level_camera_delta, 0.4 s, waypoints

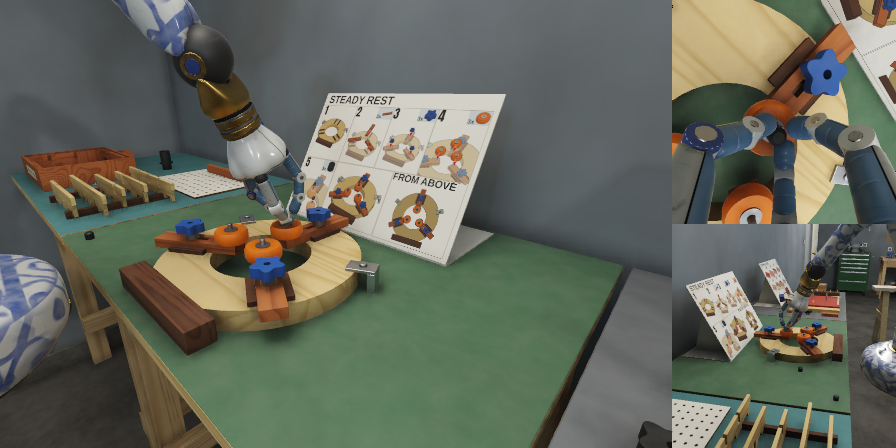R -83 191 571, 33 90 28, 87 -17 -47, 13, tips 0 -16 146, 10 6 144, -14 8 146. Base. Camera 279, 0 35 94, 100 1 0

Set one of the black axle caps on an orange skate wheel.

R499500501500500500501t500498500i500500499m499500500 B500500500
